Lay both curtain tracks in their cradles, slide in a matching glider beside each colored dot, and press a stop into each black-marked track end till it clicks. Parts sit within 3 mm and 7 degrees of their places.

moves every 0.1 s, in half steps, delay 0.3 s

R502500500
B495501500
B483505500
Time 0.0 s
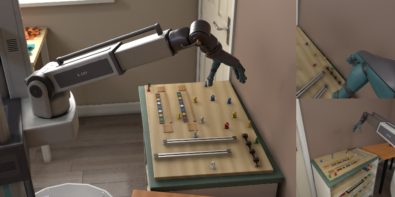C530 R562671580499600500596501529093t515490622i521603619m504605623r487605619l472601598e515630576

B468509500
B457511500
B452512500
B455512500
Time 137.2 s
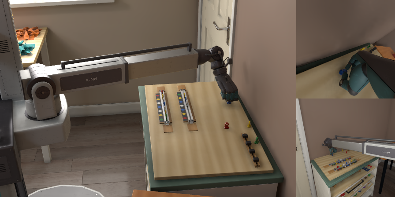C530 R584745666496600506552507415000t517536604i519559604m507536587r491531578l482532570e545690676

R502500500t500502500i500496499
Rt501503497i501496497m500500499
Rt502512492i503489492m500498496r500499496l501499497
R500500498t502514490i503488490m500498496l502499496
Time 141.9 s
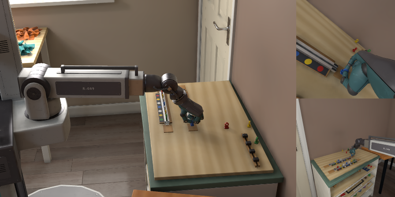C530 R537743618492600501600508498000t518540604i520554603m507533570r492529564l483531556e488690615

R500502534
R500502532
R499502524
R500502514
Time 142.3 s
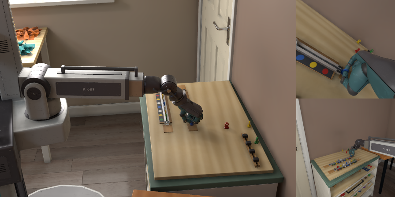C530 R537745623493600506600507498000t518540604i520554603m507533570r492529564l483531556e488691616

hold
hold
hold
R501502508
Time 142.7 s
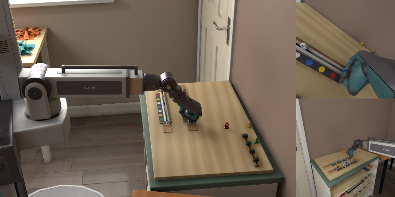C530 R536745628493600506600507498000t518540604i520554603m507533570r492529564l483531556e487691621

R500502518l500500501
R500502532500502502500t502517487i504483486
R498502549t503520484i505481483
R498502563r500500499
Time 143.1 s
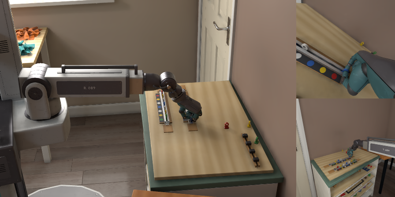C530 R536745629493600506600507498000t518540604i520554603m507533570r492529564l483531556e487691621

R497502571502502500500
R496502567t503523481i505479480
R499502557t504525478i506477477
R499502540500500500500t505527474i507476473
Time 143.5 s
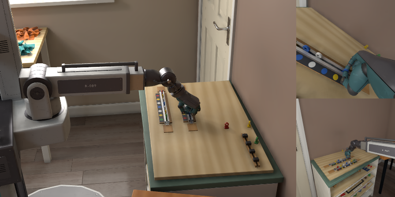C530 R536745641493600506600508496000t518540604i520554603m507533570r492529564l483531556e487691630

R501502522t505528472i507475471l501500501
R501502510
Rt504526477i506477476m500500499l501500500
Rt504524480i506478479
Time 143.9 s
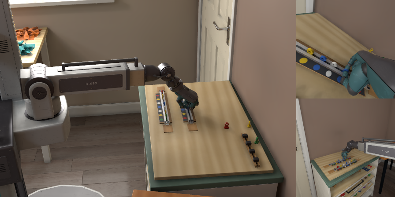C530 R535745652493600506600507496000t518540604i520554603m507533570r492529564l483531556e487691640

Rt504526476i506477475
Rt503522481i505480481
Rt501508495i502492495
Rt500499500i500501500r500500501
Rr500500501
Rt500498500i500501500r500500499
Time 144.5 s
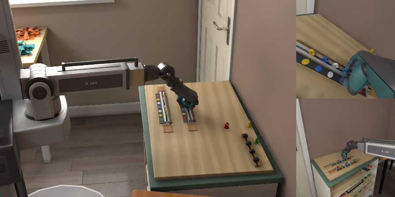C530 R535745653493600506600507496000t518540604i520554603m507532569r492529564l483531556e487691641

Rt500498501i500501500r500500499
Rt500497501i500503501
Rt500493502i499508502m500500504r500500503l500499503
Rt500494500m500501511l499500509
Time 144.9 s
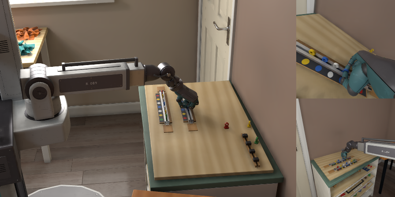C530 R535745653493600507600507496000t518539604i520555603m507532569r492529564l483531556e487691641

Rt500497499m499503513r499501509l500500507
Rt500501499m499502510l500502509
Rt500501499m500501503
R502498500m500501503r500501503l500501505
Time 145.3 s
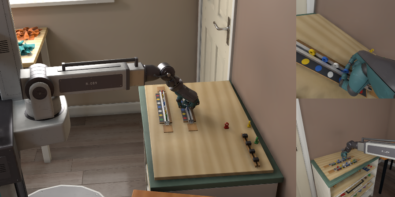C530 R535745653493600507600507496000t518533605i519562605m507532574r492529567l483530559e487691641

R502488500m500501503r500501503l500501504
R502478498500502500500m500501503
R505468493m500501502r500501502
R512466486500506500500t500499500
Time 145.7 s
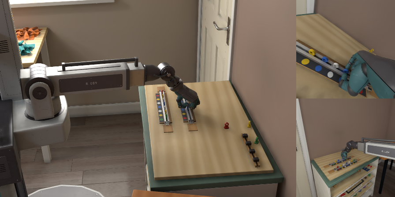C530 R535745653493600506600507496001t518533604i519563605m506534583r492530575l482532567e487691641

R530470468500514500500
R546476450498520500500
R560486436498526500500
R569492427498530500500
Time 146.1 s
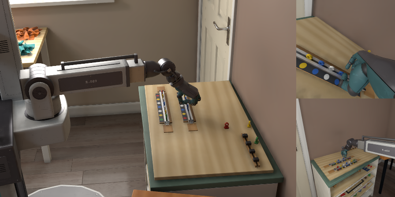C530 R536739651493600507600507493001t518533604i519563605m506536586r492531578l482532570e488686640

R573496422498532500500
R575498422498534500500
R575500422496534501500
R573500422496532501500
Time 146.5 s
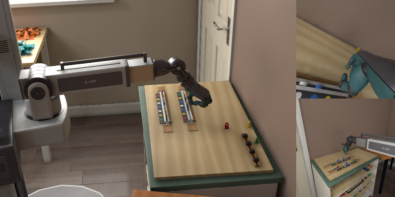C530 R549735638494600507596508474002t518532604i519563605m506536586r492532578l482532570e499683634

R573502422498532500500
R573502422498534500500
R573502422496532502500
R573502422496532501500
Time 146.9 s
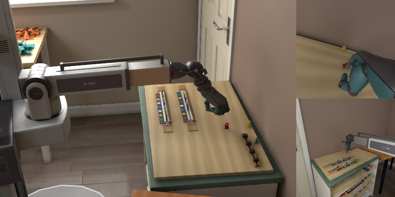C530 R565735621495600507587508451002t518532604i519563605m506536586r492532578l482532570e517682626

R573506424498532500500
R571510424498532500500
R562514434498528500500
R550514447498522500500
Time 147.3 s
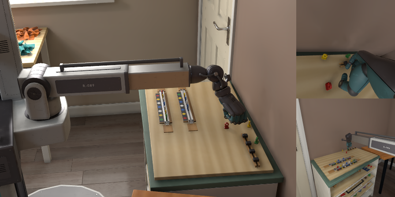C530 R581735603495600507572508431002t518532604i519563605m506536586r492532578l482532570e536682616

R536510463498516500500
R521506477498510500500
R509502489
hold
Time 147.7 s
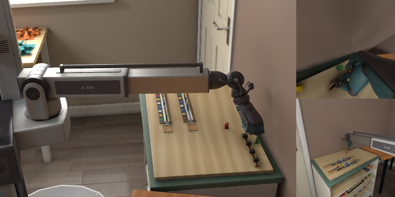C530 R594738588496600507556508417002t518532604i519563605m506536586r492532578l482532570e553684607

R500500502500500500500
hold
hold
hold
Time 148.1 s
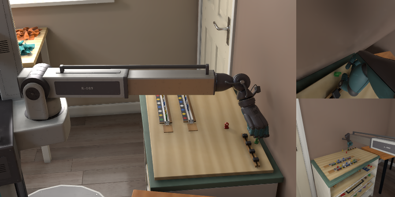C530 R597738585496600506552508415002t518532604i519563605m506536586r492532578l482532570e557685605

R502504502500496500500
R503512506500490500500
R503522508500486500500
R505528507500486498500t500501500i500498499
